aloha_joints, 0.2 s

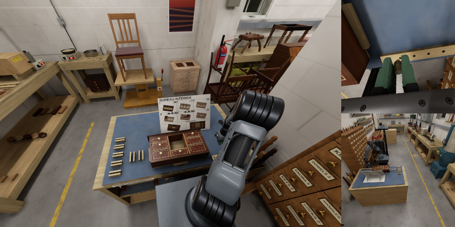R joints 41 31 118 -1 32 -39, 360 -261 888, -1 0 -100, -2 -100 0, 15. Torso joints 531. Base. Head -11 44. Camera 20 151 1562, 70 -14 -70, -19 -98 0
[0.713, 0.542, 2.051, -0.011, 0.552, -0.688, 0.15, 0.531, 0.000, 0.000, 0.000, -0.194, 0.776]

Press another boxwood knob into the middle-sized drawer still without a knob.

[0.584, 0.485, 2.108, 0.001, 0.555, -0.569, 0.00, 0.531, 0.000, 0.000, 0.000, -0.196, 0.776]
